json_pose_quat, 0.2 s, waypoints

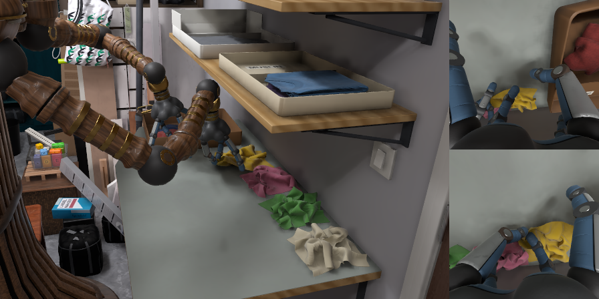R 671 120 868, 12 7 -99, 68 72 13, 0, tips 0 -1 177, 115 0 177, 2 17 175, -116 0 177. L 548 297 895, 28 0 -96, -58 80 -17, 40, tips 0 30 179, 146 0 158, 0 -29 179, -146 0 158. Camera 379 -1275 1552, 21 89 -41, 98 -22 3
{"right": {"position": [0.671, 0.120, 0.868], "rotation": [0.041, 0.367, 0.928, 0.054], "gripper": 0.000, "thumb": [0.000, -0.001, 0.177], "index": [0.115, 0.000, 0.177], "middle": [0.002, 0.017, 0.175], "ring": [-0.116, 0.000, 0.177]}, "left": {"position": [0.548, 0.297, 0.895], "rotation": [0.133, -0.314, 0.939, -0.047], "gripper": 0.040, "thumb": [0.000, 0.030, 0.179], "index": [0.146, 0.000, 0.158], "middle": [0.000, -0.029, 0.179], "ring": [-0.146, 0.000, 0.158]}}

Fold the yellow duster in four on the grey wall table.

{"right": {"position": [0.649, 0.100, 0.869], "rotation": [0.041, 0.363, 0.929, 0.052], "thumb": [0.000, 0.024, 0.158], "index": [0.116, 0.000, 0.177], "middle": [0.000, -0.016, 0.151]}, "left": {"position": [0.559, 0.290, 0.894], "rotation": [0.145, -0.314, 0.937, -0.052], "middle": [0.000, -0.030, 0.179], "ring": [-0.146, 0.000, 0.157]}}
